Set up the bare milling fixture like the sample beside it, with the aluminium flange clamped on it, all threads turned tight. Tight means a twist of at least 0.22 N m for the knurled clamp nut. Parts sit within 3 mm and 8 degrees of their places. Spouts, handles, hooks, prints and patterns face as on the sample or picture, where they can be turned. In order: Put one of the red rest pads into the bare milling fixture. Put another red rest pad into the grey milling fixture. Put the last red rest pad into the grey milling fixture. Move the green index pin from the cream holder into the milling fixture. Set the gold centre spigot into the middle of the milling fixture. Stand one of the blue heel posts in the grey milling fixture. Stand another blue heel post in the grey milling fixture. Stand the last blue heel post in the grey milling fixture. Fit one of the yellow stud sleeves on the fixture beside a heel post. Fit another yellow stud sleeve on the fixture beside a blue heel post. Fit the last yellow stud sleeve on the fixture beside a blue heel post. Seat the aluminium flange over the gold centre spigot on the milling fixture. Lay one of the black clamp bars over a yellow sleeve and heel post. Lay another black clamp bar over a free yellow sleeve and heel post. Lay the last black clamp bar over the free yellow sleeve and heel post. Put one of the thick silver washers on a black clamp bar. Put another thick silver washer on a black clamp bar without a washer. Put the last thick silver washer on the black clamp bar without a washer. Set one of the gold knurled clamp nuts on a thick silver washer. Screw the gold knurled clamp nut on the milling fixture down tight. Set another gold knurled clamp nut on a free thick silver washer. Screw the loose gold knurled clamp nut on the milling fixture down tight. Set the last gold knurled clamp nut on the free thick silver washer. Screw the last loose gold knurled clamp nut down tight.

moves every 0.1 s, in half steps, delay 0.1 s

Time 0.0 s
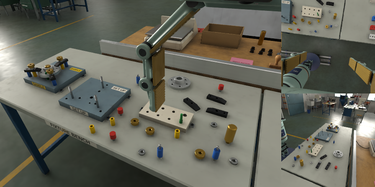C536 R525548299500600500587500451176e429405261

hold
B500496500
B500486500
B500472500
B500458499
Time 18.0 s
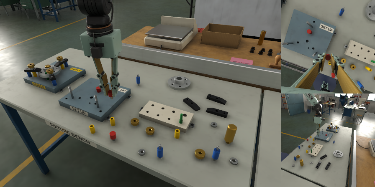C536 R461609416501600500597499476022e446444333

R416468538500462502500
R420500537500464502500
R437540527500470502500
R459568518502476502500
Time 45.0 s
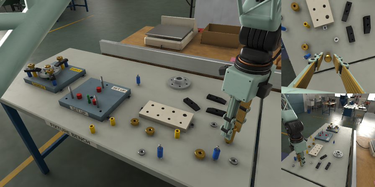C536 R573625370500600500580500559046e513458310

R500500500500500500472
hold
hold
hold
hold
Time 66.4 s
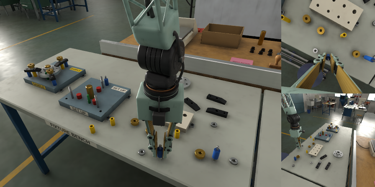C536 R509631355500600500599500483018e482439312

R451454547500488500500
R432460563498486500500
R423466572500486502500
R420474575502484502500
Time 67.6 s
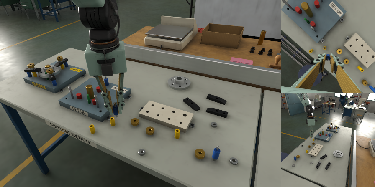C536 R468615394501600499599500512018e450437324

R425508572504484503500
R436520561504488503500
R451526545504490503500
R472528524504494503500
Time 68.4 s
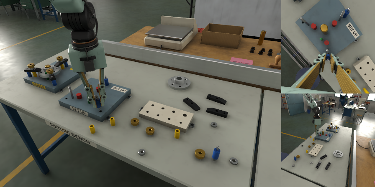C536 R449621412500600500597500526018e439447336

hold
hold
R502506502
R502512502
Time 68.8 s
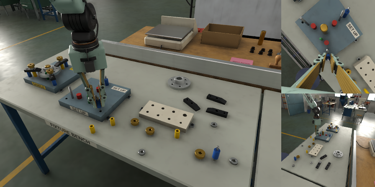C536 R449622411500600500597500525018e439447336

R502518502
R500518500
R500520500
R500524500
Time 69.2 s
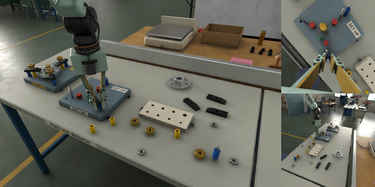C536 R449625412500600500597500525018e440449338

R500524500
R500520500
hold
hold
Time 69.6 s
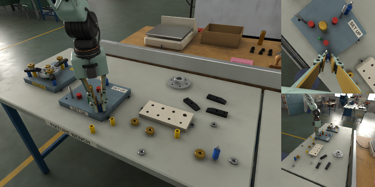C536 R449628412500600500597500525018e440450339

R500506500
R500502500500500500510
hold
hold
hold
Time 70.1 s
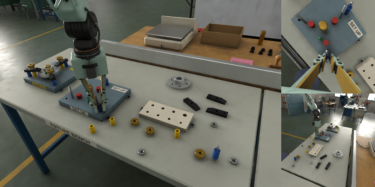C536 R449628411500600500597500525022e440450339

hold
R500498500
R500496500
R500482500
R500466500
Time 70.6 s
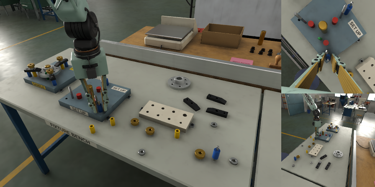C536 R449628411500600500597500525029e440450339

R500444500
R504430499
R522434487
R546450474498498500500
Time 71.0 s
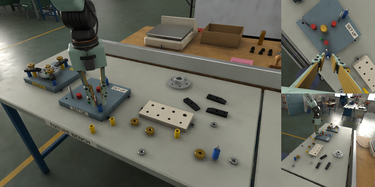C536 R449618411500600501597500525029e439444334

R575470460498496502500
R592476451500494502500
R601482444500494500500
R603486442498494498500
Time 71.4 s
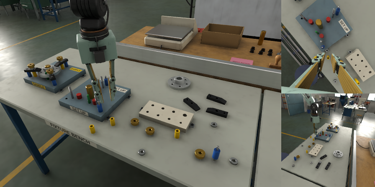C536 R463610404499600501596500528029e447438326

R601490444496494497500
R603494442496494497507
R603494442498494498500
R603496442498494498500
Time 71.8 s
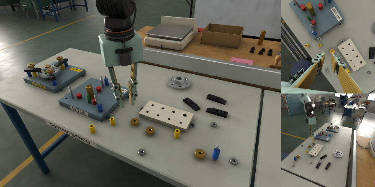C536 R484607392499600501595501532029e458434318

R603498442498494498500
R601500444498494498500
R602500442
R603504442496496497500
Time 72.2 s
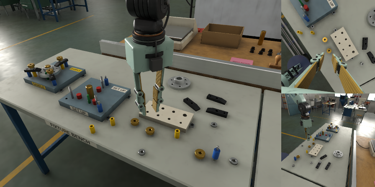C536 R505607380499600501593501536036e470433311

R603504442497494495500
R603506444499494496500
R601508444499494496500
R603512444498494498500
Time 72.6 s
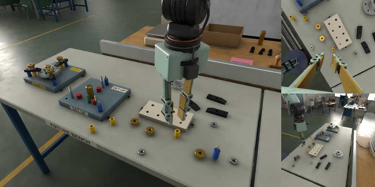C536 R525607368499600501592501540036e482433304

R601516444498494498500
R599518446
R584524454499496496500
R566530465499496496500
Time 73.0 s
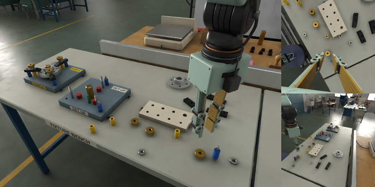C536 R546610357498600501590501543036e495436299

R537530479
R515526492
R500518500
R500508500
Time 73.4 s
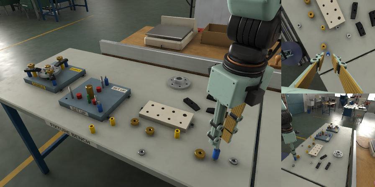C536 R555616352499600501589501545036e503440298

hold
hold
hold
R498510500
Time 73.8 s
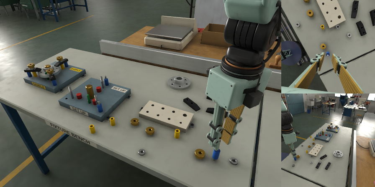C536 R555617352500600500589500545036e503441298

R498522500
R500540500
R502550502
R500554500
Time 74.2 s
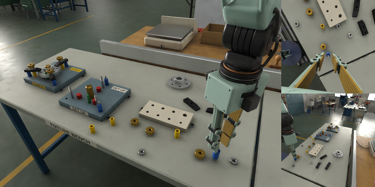C536 R555621352500600500589500545036e504443300

R500548500
R500532500
R500520500
R500508500
